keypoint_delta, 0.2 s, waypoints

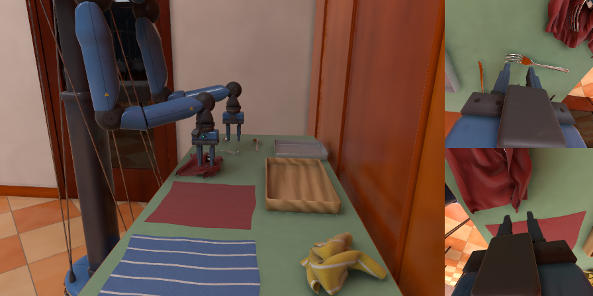R -64 401 1142, 0 100 0, 99 0 -13, 34. L 49 394 1455, 1 100 1, -99 0 13, 36. Base. Camera 468, 0 29 96, 100 1 0

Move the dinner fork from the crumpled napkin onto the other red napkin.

R509496511500501501500501501 L471500461500500498500501498 B500500500
